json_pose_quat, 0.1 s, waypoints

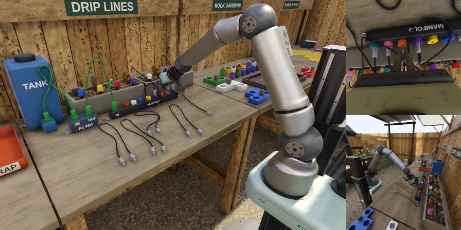R 46 -674 92, -3 -72 -69, 100 -5 0, 12. Camera 695 148 495, -58 -66 -48, -75 66 2
{"arm": {"position": [0.046, -0.674, 0.092], "rotation": [0.273, 0.667, 0.632, -0.284], "gripper": 0.012}}

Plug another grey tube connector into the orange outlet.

{"arm": {"position": [0.046, -0.673, 0.083], "rotation": [0.275, 0.665, 0.631, -0.290], "gripper": 0.000}}
